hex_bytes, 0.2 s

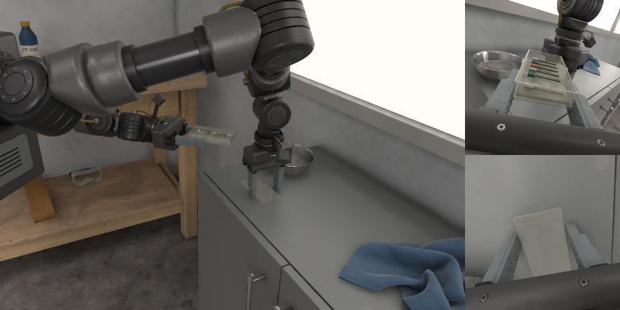R 96 491 793, 0 100 0, -88 0 -48, 61. L -61 399 893, 96 0 -27, -27 0 -96, 57. Camera 503, 1 45 89, 100 -3 0

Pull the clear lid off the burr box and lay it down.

801800800800800800590800800800800800800915
